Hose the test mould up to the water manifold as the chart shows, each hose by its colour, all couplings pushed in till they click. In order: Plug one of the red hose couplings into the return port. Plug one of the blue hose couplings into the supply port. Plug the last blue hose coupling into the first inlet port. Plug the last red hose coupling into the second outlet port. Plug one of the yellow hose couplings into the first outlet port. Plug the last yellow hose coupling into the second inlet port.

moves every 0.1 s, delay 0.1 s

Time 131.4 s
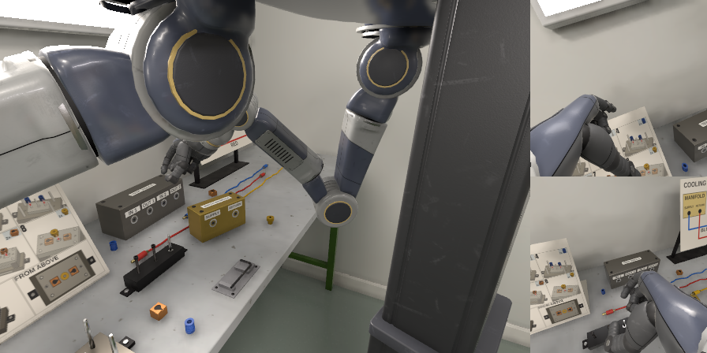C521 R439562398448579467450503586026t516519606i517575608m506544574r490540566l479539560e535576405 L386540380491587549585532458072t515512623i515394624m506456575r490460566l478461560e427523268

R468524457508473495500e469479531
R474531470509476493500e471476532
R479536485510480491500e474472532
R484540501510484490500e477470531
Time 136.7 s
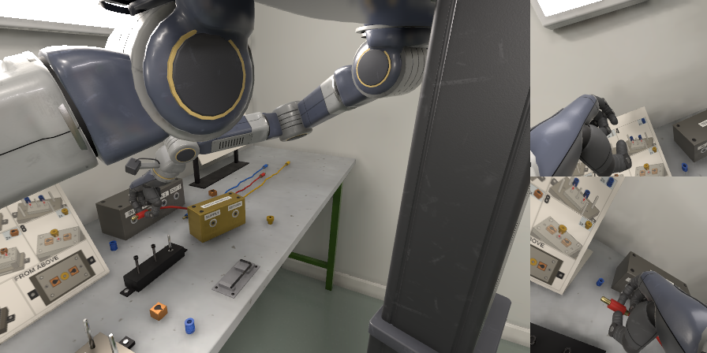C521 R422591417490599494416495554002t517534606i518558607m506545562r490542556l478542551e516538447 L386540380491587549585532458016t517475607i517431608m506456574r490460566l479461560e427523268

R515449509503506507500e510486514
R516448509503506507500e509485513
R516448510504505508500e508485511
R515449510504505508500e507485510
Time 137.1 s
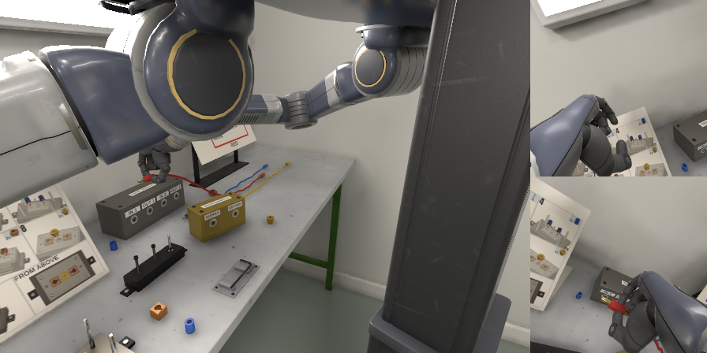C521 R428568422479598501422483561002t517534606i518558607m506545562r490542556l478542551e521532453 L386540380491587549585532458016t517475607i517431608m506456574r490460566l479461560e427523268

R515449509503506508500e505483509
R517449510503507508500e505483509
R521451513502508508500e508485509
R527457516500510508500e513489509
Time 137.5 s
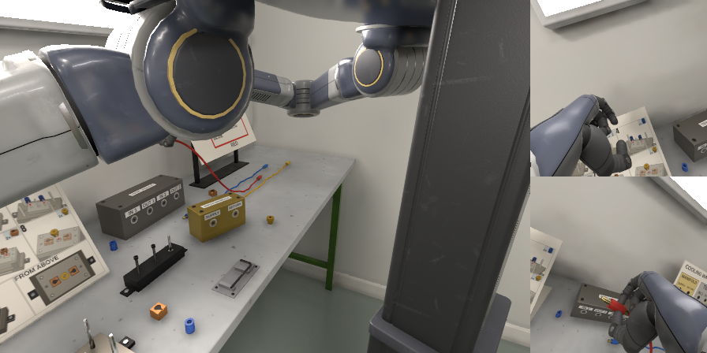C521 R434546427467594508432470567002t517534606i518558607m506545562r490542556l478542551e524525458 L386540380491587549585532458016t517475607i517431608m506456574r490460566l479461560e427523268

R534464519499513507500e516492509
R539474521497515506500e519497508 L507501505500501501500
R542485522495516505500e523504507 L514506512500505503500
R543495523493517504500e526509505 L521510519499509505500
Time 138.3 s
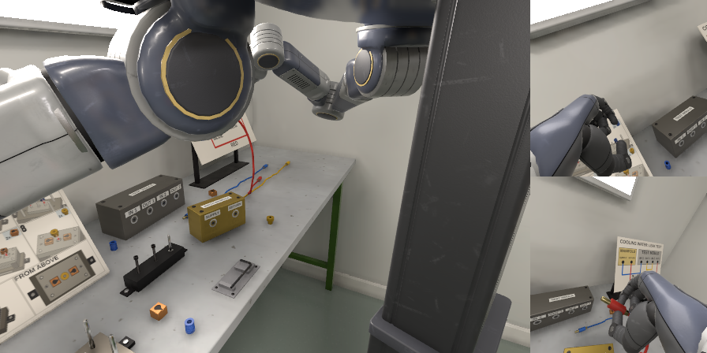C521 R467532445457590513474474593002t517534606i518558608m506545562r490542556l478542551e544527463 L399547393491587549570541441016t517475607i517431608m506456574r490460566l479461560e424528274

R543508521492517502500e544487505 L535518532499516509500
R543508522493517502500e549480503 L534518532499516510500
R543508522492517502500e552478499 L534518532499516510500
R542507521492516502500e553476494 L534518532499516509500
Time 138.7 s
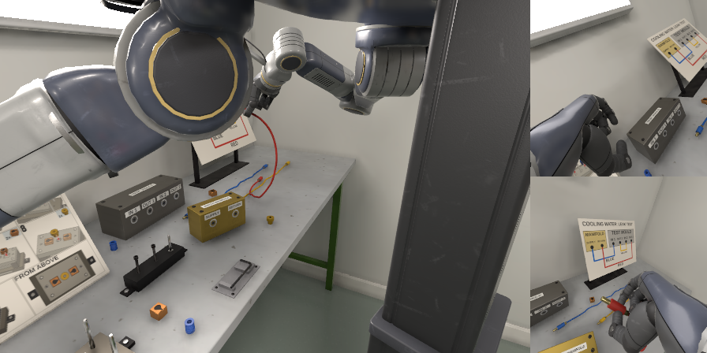C521 R486536455457589514500485599002t517534606i518558608m506545562r490542556l478542551e564524464 L414555408491586550546548425016t517475607i517431608m506456574r490460566l479461560e420535283

R541507521492516502500e553475489 L533518531499516509500
R540509519492517502500e549477485 L533518531499515509500
R537513516491516502500e539492481 L534518531499515509500
R530518511490515502500e530501483 L533517531499516509500
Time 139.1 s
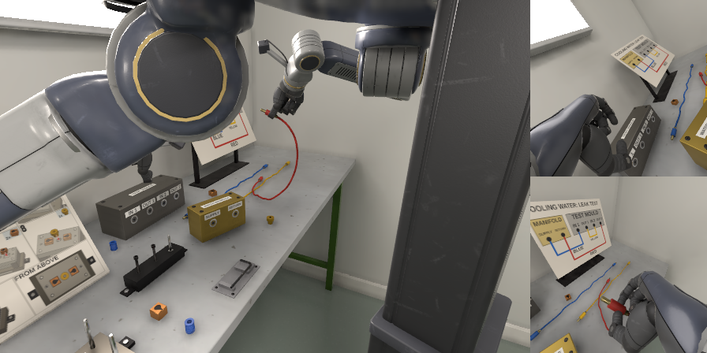C521 R504540464457589514525497597002t517534606i518558608m506545562r490542556l478542551e587514459 L429564422491586550520551416016t517475607i517431608m506456574r490460566l479461560e416539297

R523525506489515502500e520501487 L533518532499516509500
R513532499488514501500t503523486i506475481e506506495 L533518532500516509500
R501539489488512500500e490519503 L533519531500516508500
R490543482488509499500e477526508 L532519531500517506500
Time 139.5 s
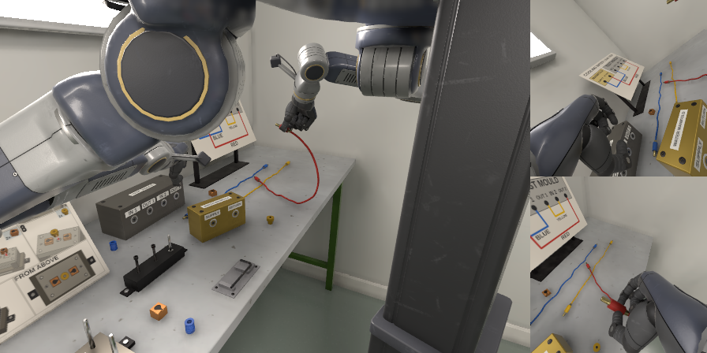C521 R512553465456590507545515588002t517534606i518558608m506545562r490542556l478542551e597516453 L444572437492585551491551414016t517475607i517431608m506456574r490460566l479461560e413539314

R483543478489506499500e473525509 L531519531501517504500
R480542476490505499500e471525508 L529519529502517501500
R479541475490504499500e470526505 L526518525503517496500
R479541474490504499500e471527502 L520516520504516492500
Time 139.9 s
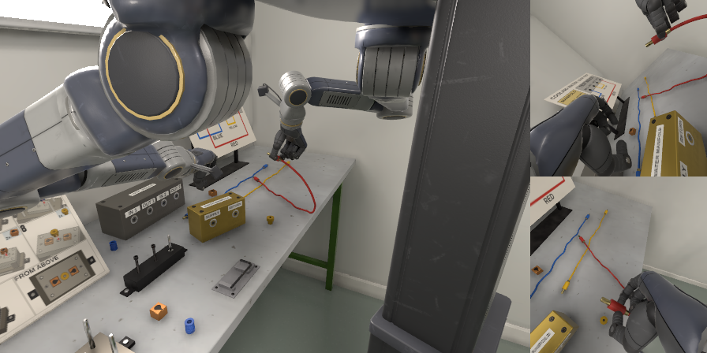C521 R504572456458590496554529579002t517534606i518558608m506545562r490542556l478542551e586527456 L458581451502585553467551420016t517475607i517431608m506456574r490460566l479461560e413535333

R479541474490504499500e472527498 L514514515505514489500
R479540476491504499500e475532492 L510512513506512487500
R480539477491504499500 L510512511506511487500
R481536479492504499500 L508512507505508490500
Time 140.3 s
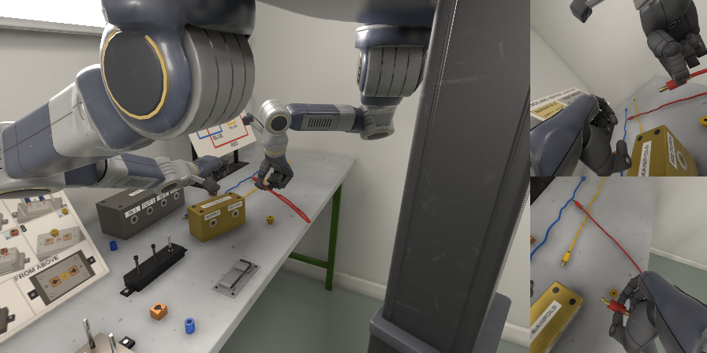C521 R495591445458590485559539571002t517534606i518558608m506545562r490542556l478542551e574540455 L465587458527578556461562432016t517475607i517431608m506456574r490460566l479461560e416533345

R483533481493504499500 L503512502
R485529484493503499500 L501512499
R487524488494502499500e486510495 L500511499
R489518494496501500500e488505498 L500514499
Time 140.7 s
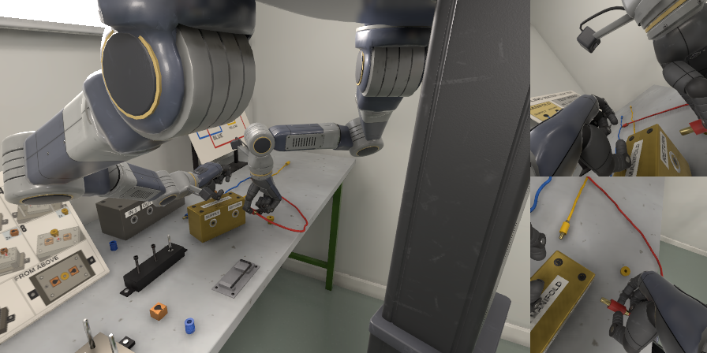C521 R488604438459589478563545564002t517534606i518558608m506545562r490542556l478542551e566550450 L467591460535574557462567436015t517474606i517431608m506456574r490460566l479461560e419537349

R490513501498501500500 L501519500t500503501
R492508505 L502521501t500506502
Lt500509503
Lt501513504
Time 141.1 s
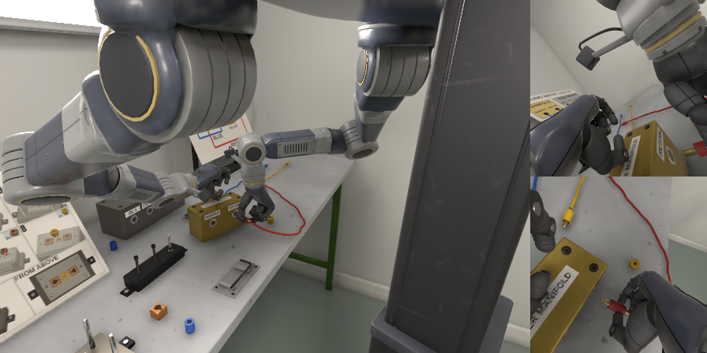C521 R483610436459588476564547561002t517534606i518558608m506545562r490542556l478542551e561552450 L466593458534575557462566435007t517466604i517431608m506456574r490460566l479461560e420537349

Lt501515504
Lt501517505
Lt501518504
Lt501519504
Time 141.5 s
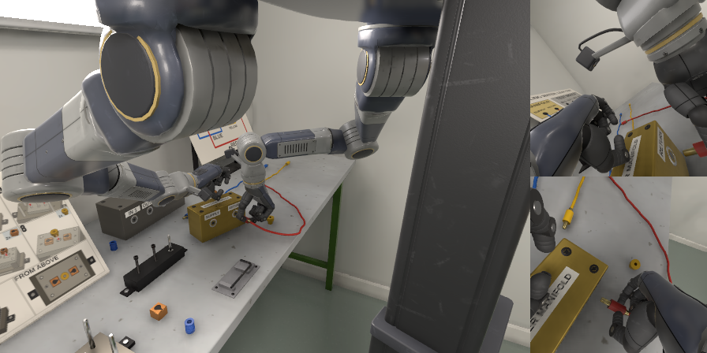C521 R483610437459588476564547561002t517534606i518558608m506545562r490542556l478542551e561552450 L466592459534576556461565435009t517467604i517431608m506456574r490460566l479461560e419536350

R499501504 Lt501520503
Lt501521503
R499500503 Lt501521503
Lt502522502
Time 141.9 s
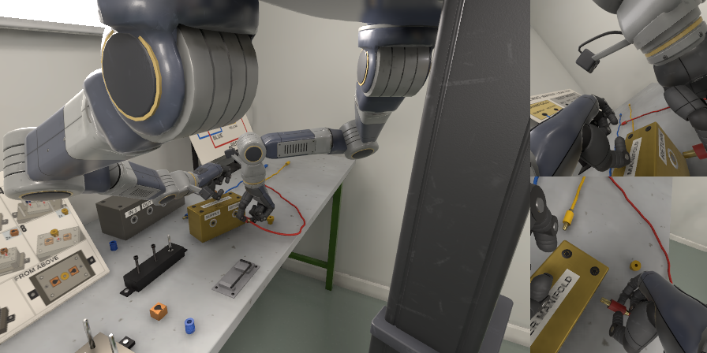C521 R483610437459588476564547561002t517534606i518558608m506545562r490542556l478542551e561552450 L467592459534576556461565435011t517470605i517431608m506456574r490460566l479461560e419536350

Lt502520501
Lt503518501
Lt503516501
Lt504515500
Lt504514500
Lt505514500
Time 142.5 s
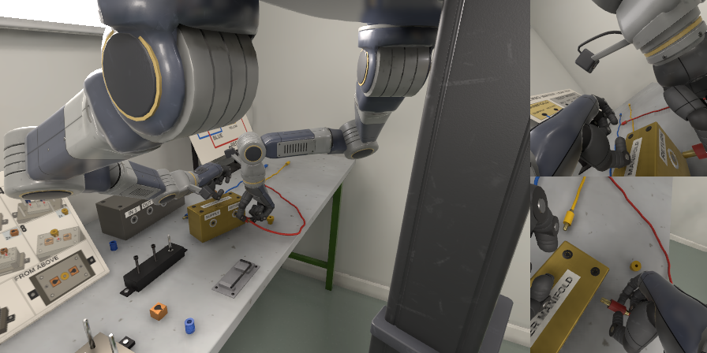C521 R483610438459588476564547561002t517534606i518558608m506545562r490542556l478542551e561552450 L466592459533576556461565435011t518470605i517431608m506456574r490460566l479461560e419535350

Lt504515501
Lt503516502
Lt502516503
Lt502516502
R498501503499502499500 Lt502516503
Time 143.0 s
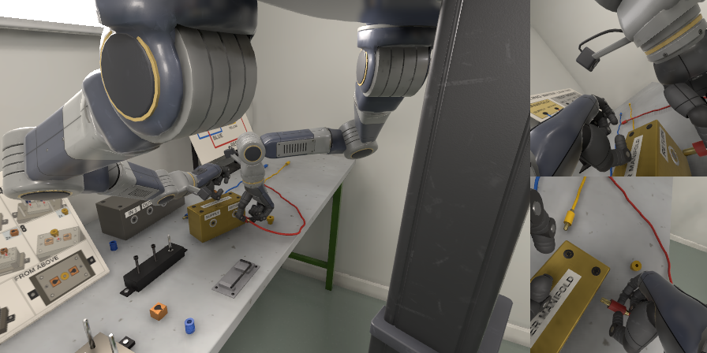C521 R483610437459588476564547561002t517534606i518558608m506545562r490542556l478542551e561552450 L466593459533576556461565435009t519468603i517431608m506456574r490460566l479461560e419535350

R496501506498504499500
R495501508498504499500 Lt502516502
R494501508 Lt502516503
R494500507
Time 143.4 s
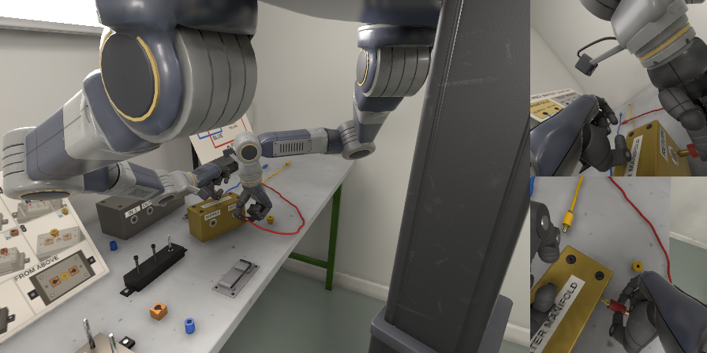C521 R481610439459588476567547557002t517534606i518558608m506545562r490542556l478542551e559552450 L466593459534576556461565435009t519468603i517431608m506456574r490460566l479461560e419535350

R495500507 Lt502516502
R497500505 Lt502516503
R498500504
Rt505522486i506475480 Lt502516502
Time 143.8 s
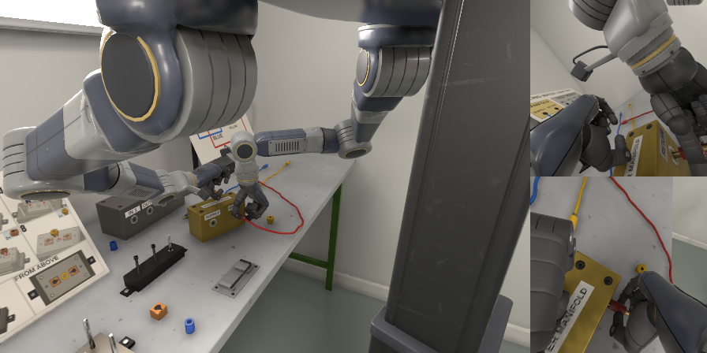C521 R479610441459588476568547557002t516534606i518558608m506545562r490542556l478542551e557552450 L466593459533576556461565435009t519468603i517431608m506456574r490460566l479461560e419535350

Lt502516503
hold
R498500504 Lt502516502
R495500507 Lt502516503
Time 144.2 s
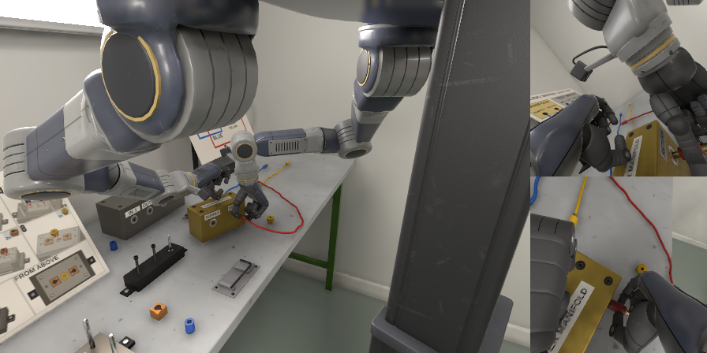C521 R479610441459588476567547557002t517534606i518558607m506545562r490542556l478542551e557552450 L466592459533576556461565435009t519468603i517431608m506456574r490460566l479461560e419536350

R491499510
R491499510 Lt503516502
R490499511e493494504 Lt503516503
R489499512t505523484i506475482 Lt503516502
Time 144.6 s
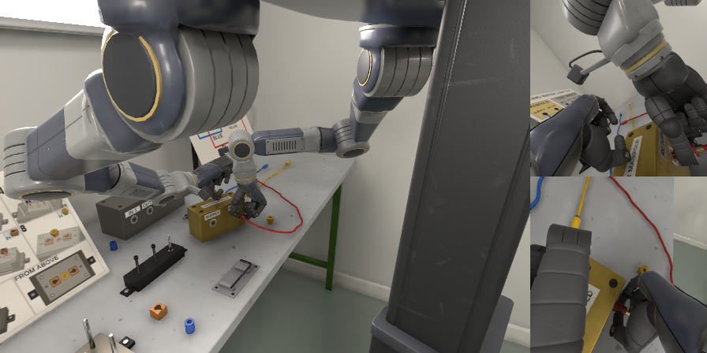C521 R478610442460588475568547557002t516535606i518558607m506545562r490542556l478542551e555551451 L466592459533576556461565435009t518468603i517431608m506456574r490460566l479461560e420536350

R489499512
hold
hold
hold
R496499506
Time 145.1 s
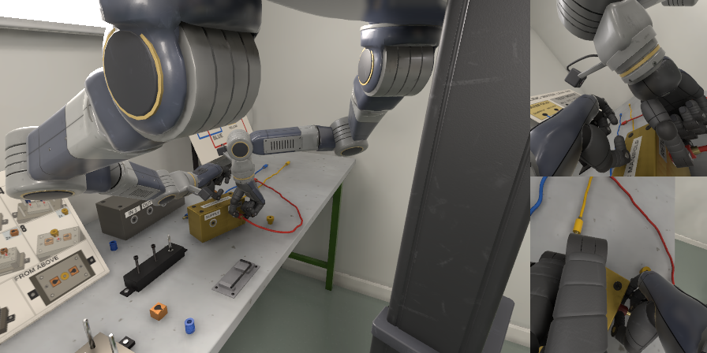C521 R477610444460588475568547556002t514535605i518558608m506545562r490542556l478542551e554550451 L466592459533576556461565435010t518468603i517431608m506456574r490460566l479461560e420536350

R499500503
R501501501 Lt503515503
R501501500
R500501502
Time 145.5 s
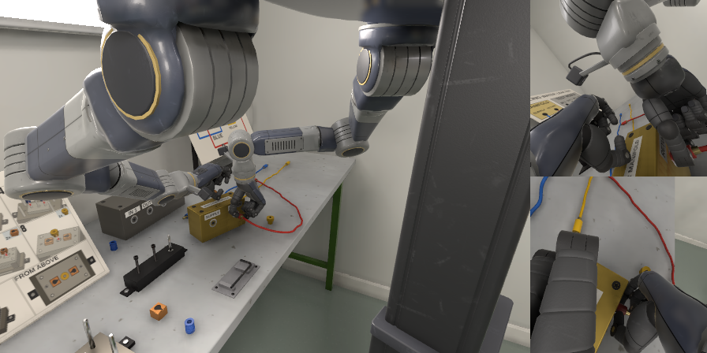C521 R477610443459588476568547557002t516535606i518558608m506545562r490542556l478542551e555551451 L466592459534576556461565435010t518468603i517431608m506456574r490460566l479461560e420535350

R498500503 Lt503515502
hold
Lt503516503
Lt503515502
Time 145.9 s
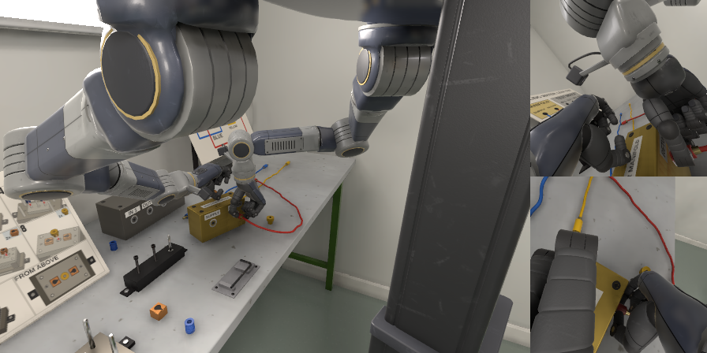C521 R477610443459588476568547557002t516535606i518558608m506545562r490542556l478542551e555551451 L466592459533576556461565435009t518468603i517431608m506456574r490460566l479461560e420535350

Lt503516503
hold
Lt503515502
Lt503516503
hold
Lt503515502
Lt503516503
hold
Lt503515502
Lt503516503
hold
Lt503515502
Lt503516503
hold
Lt503515502
Lt503516503
hold
R499501503t504520487i505478485 Lt503515502
Rt501509495i502489495 L504516500t503516503
R499500503t500499500i500499500 L503511499
R502492503t501498500i500501500 L502506499
R506481503t501497499i500502499e505493506 L501500498
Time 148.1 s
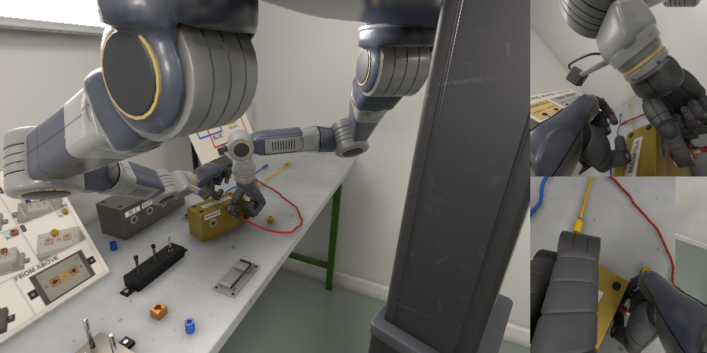C521 R477610444459588476567547557004t515534606i518560609m506545562r490542556l478542551e555551451 L466592460534576556461565435011t518470604i517431608m506456574r490460566l479461560e419535350

R509469502501499500500t501496501i500503499e507488509 L500494495t502513501
R510462500502497500500t500492500i499509499m500499504r500500503l500499501e507486510 L498488492t501510501
R504462501505493501500i499508500m500499506r500499504l501497503e501483511 L495483490
R496467504509489501500t501496500m500500506r501497504l501498505e493481512 L494481488t498495501
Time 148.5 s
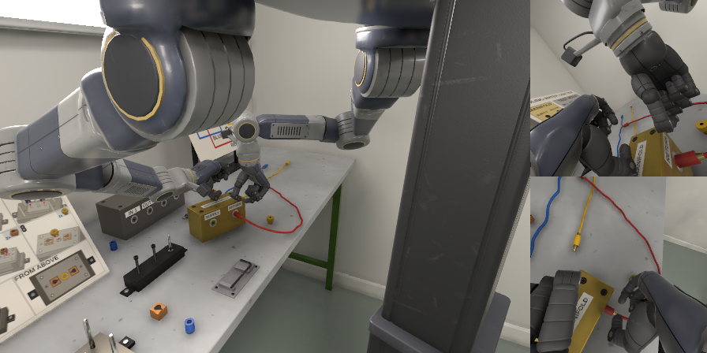C521 R480598445459588476566547559010t516529606i518564608m506545563r490542557l478541551e558546454 L466589459534575556461566436023t521482606i517431608m506456574r490460566l479461560e417534348

R490477505511486500500m500500506r500499505l500499503e487481511 L492484485t497493500
R485485506512485500500m500500506l500500502 L488487483500499500500t497493500
R483490507512486501500r500500504l500500502 L486490482499498502500
R482493507511486501500r500500502 L485493481498498503500
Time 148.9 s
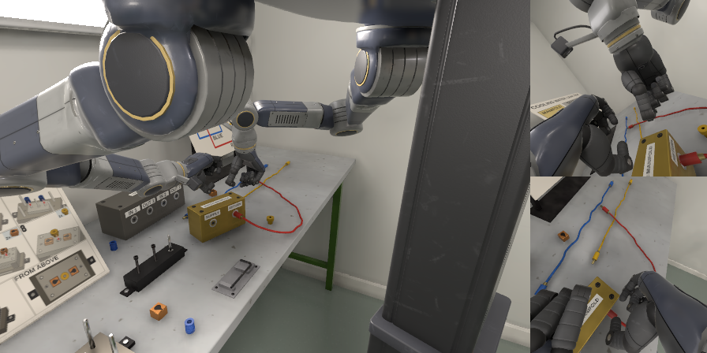C521 R475587449463591484550535579016t517525606i517569608m506544573r490541563l478539556e554538459 L461582452533575557462566435017t518476607i517431608m506456574r490460566l479461560e413530341

R482496507511486500500r500500502l501500502 L485495481498498502500
R482496507511486499500l501500502 L484495481498497502500
R481497508511485499500r500500501e486485505 L484496481498497503500
R480498508511485499500e486486504 L484497482498496503500
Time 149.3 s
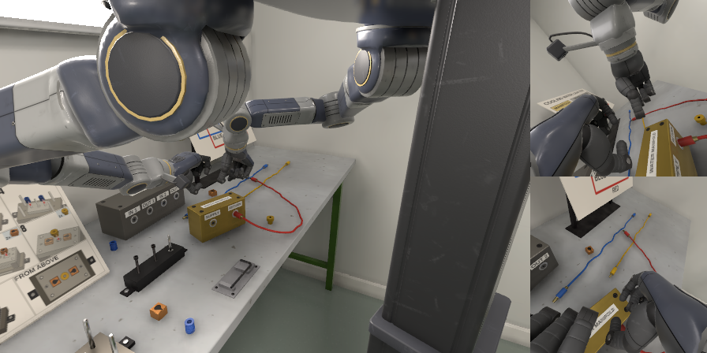C521 R467585453467594491531520593017t517525606i517569608m506544574r490540566l479539559e548533461 L453579444528578556463563432016t517475607i517431608m506456574r490460566l479461560e409525332

R481499508511485499500l500500501e487487503 L484498482498496503500
R481499509511485499500 L483498482498497503500
R481499509510485498500 L483498482498497504500
R481500508510485498500 L483498482498496504500
